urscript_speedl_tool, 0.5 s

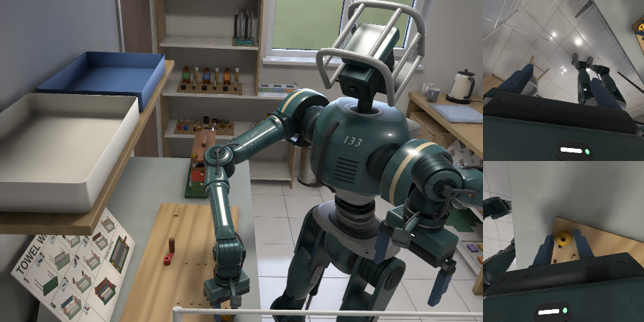R -5 863 764, 0 100 0, -88 0 -48, 40. L 322 517 555, 0 100 0, -53 0 85, 110. Base. Camera 887, 2 47 88, 100 -4 0

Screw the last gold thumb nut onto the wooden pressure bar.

speedl(in_tool([-0.001, 0.001, 0.000, 0.00, 0.00, 0.00]), a=5) # right
rq_move(255) # right
speedl(in_tool([0.000, 0.000, 0.000, 0.00, 0.00, 0.00]), a=5) # left
rq_move(0) # left
set_base([0.000, 0.000, 0.000])
